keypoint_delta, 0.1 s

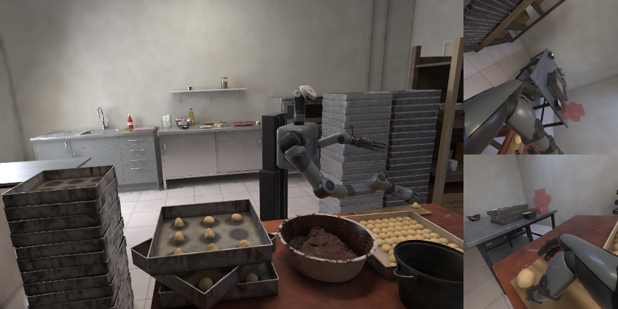R 982 646 1468, 64 67 37, 57 -10 -81, 68, tips 17 4 124, 27 89 125, 6 89 125, -13 41 67. L 908 377 1728, 43 -2 -90, -84 -37 -40, 96, tips 17 13 122, 29 -106 123, 6 -107 125, -18 -107 121. Base. Camera 722, -1 23 97, 100 4 0

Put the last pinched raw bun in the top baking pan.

R511510505503499497498501504t500500500r500500500 L500500500 B500500500
